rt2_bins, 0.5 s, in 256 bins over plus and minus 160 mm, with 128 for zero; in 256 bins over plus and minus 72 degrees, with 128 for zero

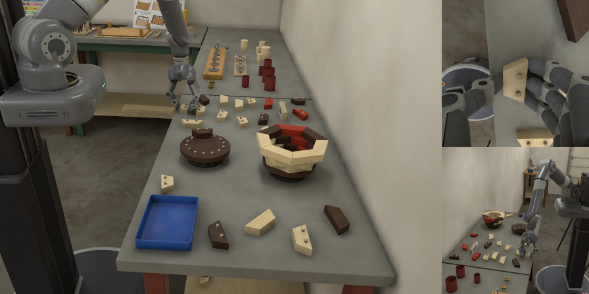R 408 448 32, 5 -1 -100, 98 -18 5, 33, tips 0 -30 176, 30 26 178, 0 26 178, -30 26 178. Base. Camera 394 -934 610, 11 86 -49, 99 -11 3

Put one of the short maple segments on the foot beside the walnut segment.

0 128 124 141 128 128 132 231 128 142 123 128 120 126 128 121 126 128 121 126 128 128 128
